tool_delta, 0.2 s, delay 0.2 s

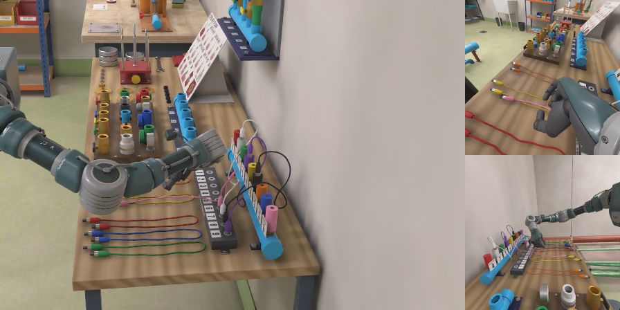R -149 841 1501, -50 86 -10, -18 1 98, 12, tips 17 28 106, 17 67 108, 7 44 74, -10 41 66, -21 39 60. Base. Camera 915, 2 44 90, 100 -5 0

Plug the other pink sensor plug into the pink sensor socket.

R525508530502500494501t500500499i500501500m500500500l499500500 B500500500
